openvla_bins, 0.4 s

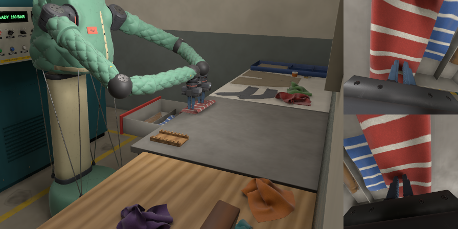R 115 -44 1936, -1 95 32, 89 16 -43, 11. L 183 -85 2060, -1 95 32, -89 -16 43, 12. Base. Camera 1393, 2 -95 -32

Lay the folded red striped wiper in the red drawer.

124 113 125 123 129 119 38 124 113 126 123 129 119 38 128 128 128
